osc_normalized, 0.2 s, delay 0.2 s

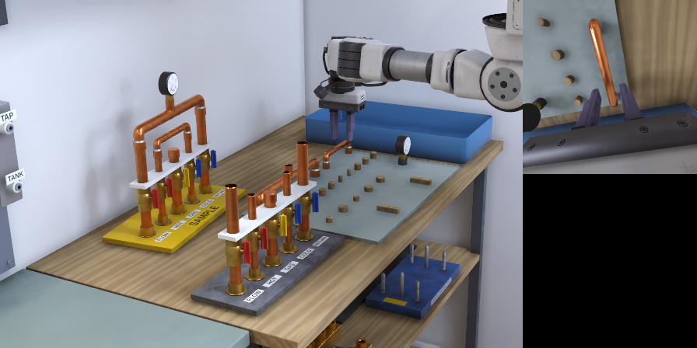R 778 -393 69, 0 0 -100, 100 0 0, 31. Base. Camera -157 1541 756, 49 -80 -34, -86 -51 -4

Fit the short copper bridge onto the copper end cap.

[0.002, 0.001, -0.069, 0.000, 0.000, 0.000, 0.44, 0.000, 0.000, 0.000]
